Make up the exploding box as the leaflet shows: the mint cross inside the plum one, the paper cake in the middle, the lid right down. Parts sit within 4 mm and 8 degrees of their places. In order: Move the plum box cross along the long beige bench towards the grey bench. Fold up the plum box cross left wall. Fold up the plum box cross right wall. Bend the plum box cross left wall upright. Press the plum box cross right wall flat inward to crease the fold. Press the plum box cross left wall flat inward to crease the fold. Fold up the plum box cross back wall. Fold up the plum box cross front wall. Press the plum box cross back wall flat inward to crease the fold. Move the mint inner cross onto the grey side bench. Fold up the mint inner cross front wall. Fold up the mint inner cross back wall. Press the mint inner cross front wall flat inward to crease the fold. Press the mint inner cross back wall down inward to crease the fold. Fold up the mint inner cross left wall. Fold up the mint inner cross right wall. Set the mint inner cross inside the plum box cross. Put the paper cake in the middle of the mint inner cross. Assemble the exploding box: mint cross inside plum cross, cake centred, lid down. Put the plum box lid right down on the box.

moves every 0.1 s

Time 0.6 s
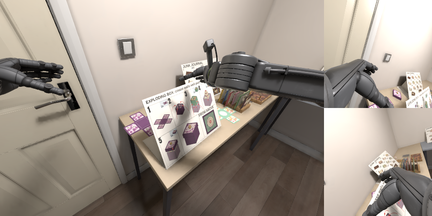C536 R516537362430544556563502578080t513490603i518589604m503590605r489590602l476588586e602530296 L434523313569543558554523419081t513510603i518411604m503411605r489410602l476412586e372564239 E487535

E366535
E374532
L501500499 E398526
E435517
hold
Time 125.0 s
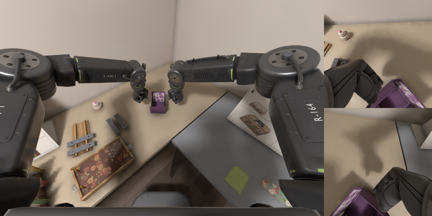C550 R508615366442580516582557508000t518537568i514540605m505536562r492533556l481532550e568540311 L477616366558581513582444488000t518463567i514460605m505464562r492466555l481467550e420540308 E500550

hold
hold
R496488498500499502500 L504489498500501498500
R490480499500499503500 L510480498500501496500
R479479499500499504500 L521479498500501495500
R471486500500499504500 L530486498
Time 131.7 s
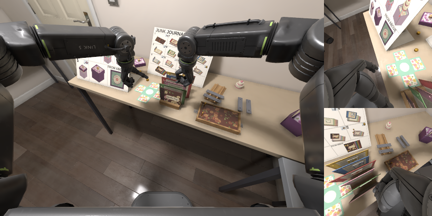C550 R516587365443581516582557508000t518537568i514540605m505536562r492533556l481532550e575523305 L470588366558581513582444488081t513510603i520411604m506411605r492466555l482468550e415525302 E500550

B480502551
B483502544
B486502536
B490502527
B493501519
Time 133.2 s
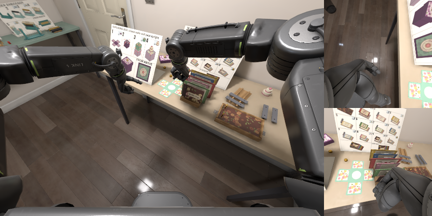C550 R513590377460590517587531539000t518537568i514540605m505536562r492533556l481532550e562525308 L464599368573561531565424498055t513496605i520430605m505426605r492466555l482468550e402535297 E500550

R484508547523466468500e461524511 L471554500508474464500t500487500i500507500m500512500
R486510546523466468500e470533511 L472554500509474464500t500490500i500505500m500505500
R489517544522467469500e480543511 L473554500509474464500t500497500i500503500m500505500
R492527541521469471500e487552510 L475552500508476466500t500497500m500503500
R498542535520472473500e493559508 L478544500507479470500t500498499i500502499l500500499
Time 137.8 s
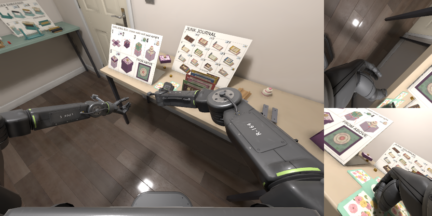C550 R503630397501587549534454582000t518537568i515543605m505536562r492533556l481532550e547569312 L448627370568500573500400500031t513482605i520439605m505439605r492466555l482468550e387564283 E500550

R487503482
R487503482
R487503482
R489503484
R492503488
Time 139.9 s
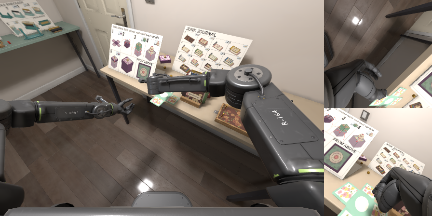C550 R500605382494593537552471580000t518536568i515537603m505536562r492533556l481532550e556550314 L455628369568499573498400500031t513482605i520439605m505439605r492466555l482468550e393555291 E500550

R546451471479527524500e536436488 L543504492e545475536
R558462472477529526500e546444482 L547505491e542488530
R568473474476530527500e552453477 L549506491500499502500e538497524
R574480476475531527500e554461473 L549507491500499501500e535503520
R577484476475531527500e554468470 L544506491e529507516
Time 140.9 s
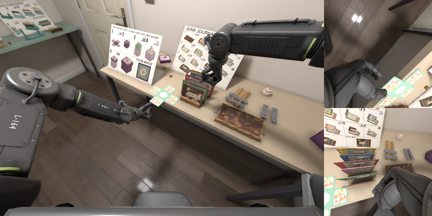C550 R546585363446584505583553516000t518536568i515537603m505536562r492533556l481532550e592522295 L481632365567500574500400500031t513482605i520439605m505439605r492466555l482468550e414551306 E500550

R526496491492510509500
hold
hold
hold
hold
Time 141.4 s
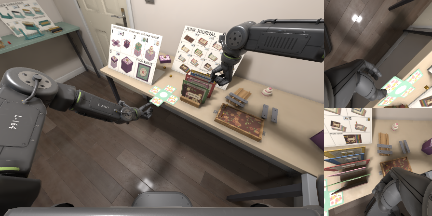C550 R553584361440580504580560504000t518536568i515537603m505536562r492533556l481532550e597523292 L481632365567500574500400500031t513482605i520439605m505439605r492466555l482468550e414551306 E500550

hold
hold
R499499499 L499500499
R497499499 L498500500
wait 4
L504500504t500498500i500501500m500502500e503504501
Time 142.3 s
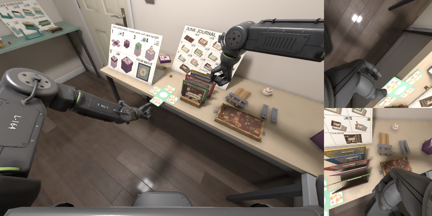C550 R552584361440580504580560504000t518536568i515537603m505536562r492533556l481532550e597523293 L481632365567500574500400500031t513482605i520439605m505439605r492466555l482468550e413551306 E500550

L508501509t500495500i500505500m500505500e505509502
L512501514t500495500e506512502
L513501516t500497500i500501500m500501500e508515503
L513500516t500492498i500503499m500503499r500500499l501500499e509511503
L512499514t500498500i500501500m500501500r500499500
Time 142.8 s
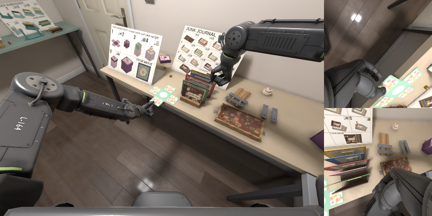C550 R552584361440580504580560504000t518536568i515537603m505536562r492533556l481532550e597523292 L485633370567500574500400500021t513477604i520443605m505443605r492466555l482468550e416555307 E500550

Lt500494498i500504499m500504499r500500499
L505499505t501491497i499505499m500505498r500500497l500500498
Lt500503500i500499500m500499500r500500501l500500501
Lt500503502i500500501m500501501l500500501
Lt499503502i501501501m500502501r500500502
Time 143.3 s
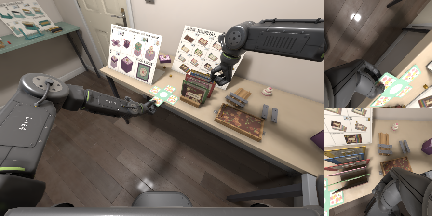C550 R552584361440580504580560504000t518536568i515537603m505536562r492533556l481532550e597523292 L487632373567500574500400500015t513473603i520446605m505446605r492466555l482468550e418555308 E500550

Lm500504501
Lt500495500i500505500m500505500
Li500505500m500505500
Lt500496500i500505500m500505500
Lt500496500i500505500m500505500
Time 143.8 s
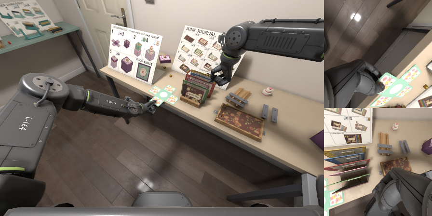C550 R552584361440580504580560504000t518536568i515537603m505536562r492533556l481532550e597523292 L487632373567500574500400500005t513470604i520452605m505453605r492466555l482467550e418555308 E500550

Lt500496500i500505500m500505500
Lt500496500i500505500
Lt500499500i500502500m500501500
Lt500494498i499502499m499503498r500500499l500500499
Lt501488495i498504497m499505496r500500497l500500498
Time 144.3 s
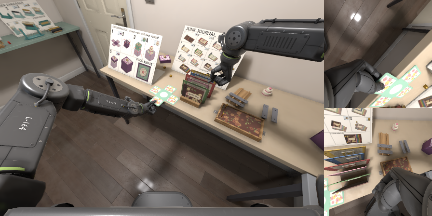C550 R552584361440580504580560504000t518536568i515537603m505536562r492533556l481532550e597523292 L487632373567500574500400500000t513468605i520456606m505456606r492466555l482467550e418555308 E500550

Lt502485494i498506497m499507496l501500498
Ll501500498
Li498507498m500507497r500500498l501500498
Lr500500498
Lt501487495i498507497r500500498l500500498
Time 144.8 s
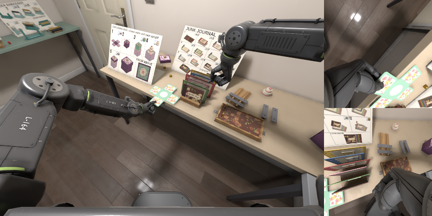C550 R552584361440580504580560504000t518536568i515537603m505536562r492533556l481532550e597523292 L487632373567500574500400500000t513466604i519456605m506457605r492466552l483467547e418555308 E500550

Lm499507496r500500498l500500498
hold
Lr500500498l500500498
hold
hold
L496491498i499506498r499499499l500499499
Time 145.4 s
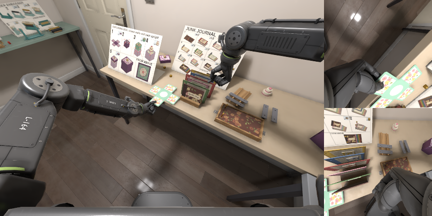C550 R552584361440580504580560504000t518536568i515537603m505536562r492533556l481532550e597523292 L487632373567500574500400500000t513466604i519457605m506457605r492466549l482467544e418555308 E500550

L494482497
L491473496
L491468495500501500500
L489465494500502500500r500499499l500499499
L489462493500503500500
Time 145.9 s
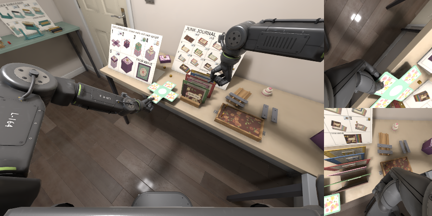C550 R552584361440580504580560504000t518536568i515537603m505536562r492533556l481532550e597523292 L484623371567500574500400500000t513466604i520456605m506457605r491465548l482466543e415547306 E500550

L486456492500505500500
L484450490500507500500
L483445486500509500500
L482442482501510500500
L482443476501513500500
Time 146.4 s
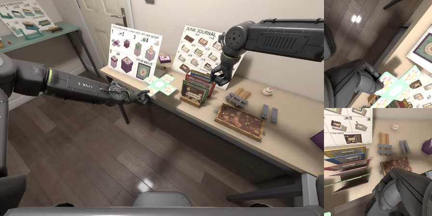C550 R552584361440580504580560504000t518536568i515537603m505536562r492533556l481532550e597523292 L479605367574501568500400500000t513466604i520456605m506457605r491465547l482465543e406532299 E500550

L481447470500516500500
L482452462500520500500
L482458457500523500500
L484463456500523499500
L486469458500522499500e464511463
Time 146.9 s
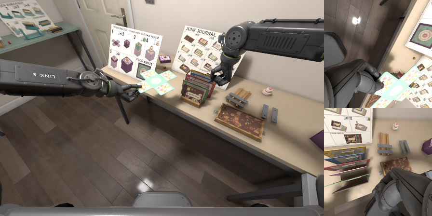C550 R552584361440580504580560504000t518536568i515537603m505536562r492533556l481532550e597523293 L472587353588501548501400500000t513466604i520456605m506457605r491465547l482465543e391525284 E500550

L489475466500518499500e471515470
L492482474500514500500e478516478
L495489484
L497494491
hold
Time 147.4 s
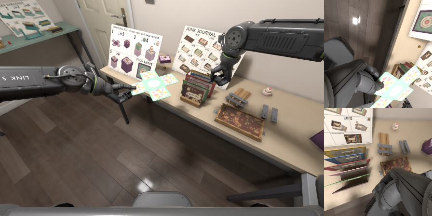C550 R552584361440580504580560504000t518536568i515537603m505536562r492533556l481532550e597523293 L469580343595500532500400500000t513466604i520456605m506457605r491465547l482465543e383529275 E500550

hold
hold
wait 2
B501501495
B503502489
B504502482
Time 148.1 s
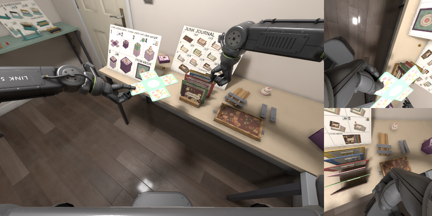C550 R552584361440580504580560505000t518536568i515537603m505536562r492533556l481532550e597523293 L469579343595500531500400500000t513466604i520456605m506457605r491465547l482465543e383529275 E500550

B506503477
B507504471
B509504465
B510505459
B511506454
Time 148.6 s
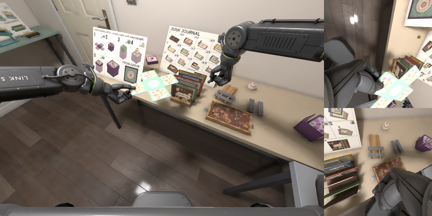C550 R552584361440580504580560504000t518536568i515537603m505536562r492533556l481532550e597523293 L469580343595500531500400500000t513466604i520456605m506457605r491465547l482465543e383529275 E500550

B512506449
B514506444
B515507439
B516508435
B517508431
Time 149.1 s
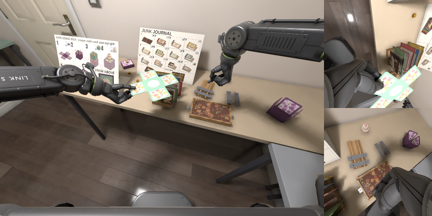C550 R552584361440580504580560504000t518536568i515537603m505536562r492533556l481532550e597523293 L469580343595500531500400500000t513466604i520456605m506457605r491465547l482465543e383529275 E500550

B518509427
B519509423
B520509420
B521509417
B521510415
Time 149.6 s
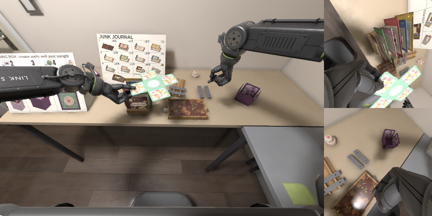C550 R552584361440580504580560504000t518536568i515537603m505536562r492533556l481532550e597523293 L469580343595500531500400500000t513466604i520456605m506457605r491465547l482465543e383529275 E500550

B522510413
B522510412
B522510410
B522510409
B523510409
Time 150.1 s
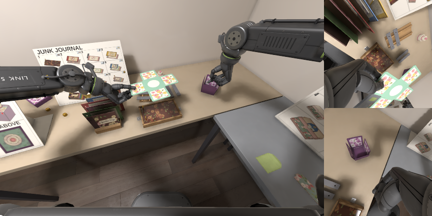C550 R552584361440580504580560504000t518536568i515537603m505536562r492533556l481532550e597523293 L469580343595500531500400500000t513466604i520456605m506457605r491465547l482465543e383529275 E500550

Li499505498r500499499l500499500 B523510410
B523510410
B522510410
B522510412
B521510414
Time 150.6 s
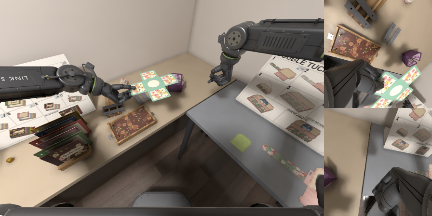C550 R552584361440580504580560504000t518536568i515537603m505536562r492533556l481532550e597523293 L469580343595500531500400500000t513466604i520456605m506457605r492464547l481465542e383529274 E500550

B521510416
B520509418
B520509421
B519509424
B518509427
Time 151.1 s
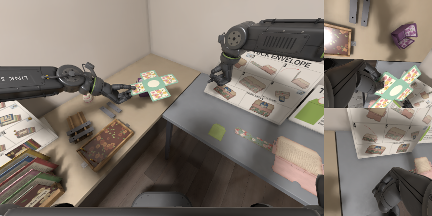C550 R552584361440580504580560504000t518536568i515537603m505536562r492533556l481532550e597523293 L469580343595500531500400500000t513466604i520456605m506457605r492464547l481465542e383529274 E500550

B517508431
B516507436
B515507441
B513507445
B512506450
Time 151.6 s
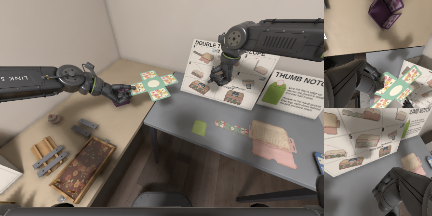C550 R552584361440580504580560504000t518536568i515537603m505536562r492533556l481532550e597523292 L469580343595500531500400500000t513466604i520456605m506457605r492464547l481465542e383529274 E500550

B511505455
B510505461
B508504467
B507503473
B505503478
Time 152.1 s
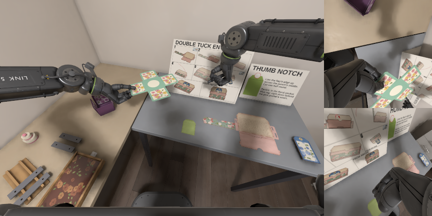C550 R552584361440580504580560504000t518536568i515537603m505536562r492533556l481532550e597523292 L469580343595500531500400500000t513466604i520456605m506457605r492464547l481465542e383529274 E500550

B504502484
B502501490
hold
hold
hold
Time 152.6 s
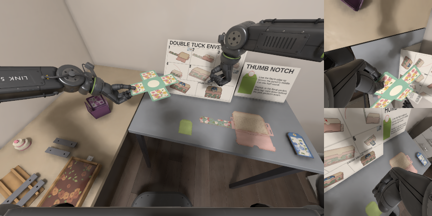C550 R552584361440580504580560504000t518536568i515537603m505536562r492533556l481532550e597523293 L469580343595500531500400500000t513466604i520456605m506457605r492464547l481465542e383529274 E500550

hold
hold
R499501499 L501501500
R492509501 L503508505500503502500
R483520503500501500500 L506518511500507504500e509514520
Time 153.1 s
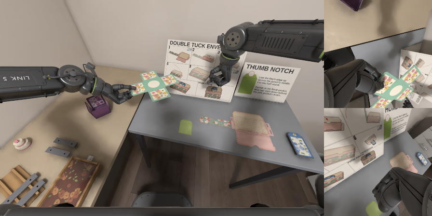C550 R551585362440580504580560505000t518536568i515537603m505536562r492533556l481532550e596523293 L470581344595501530501400500000t513466604i520456605m506457605r492464547l481465542e383529275 E500550

R472532507 L509530520500511508500e516522532
R466540509500502500500 L511541527500515510500e523528540
R467538509500502500500 L513547531501517511500e532528546
R472532506 L515550533501518512500
R482520503 L516549532501517512500
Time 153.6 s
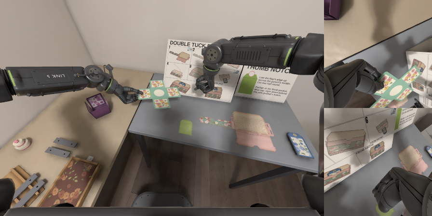C550 R539599364440580505580560503000t518536568i515537603m505536562r492533556l481532550e588528300 L474597354599514510514401499000t513466604i520456605m506457605r492464547l481465542e392538289 E500550

L516547530501516512500
L513539525500514510500
L510530519500511508500
L507518511
hold
